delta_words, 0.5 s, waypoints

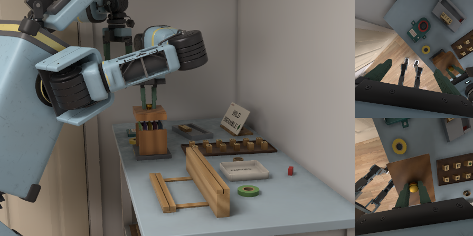R -102 356 1760, 0 100 0, 99 0 17, 22. L -218 226 1921, 0 100 0, 71 0 -70, 110. Base. Camera 1317, 0 22 97, 100 2 0

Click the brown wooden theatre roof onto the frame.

R right 5 down 8 near 24 tipaway 0 close 22 L right 0 B500500500
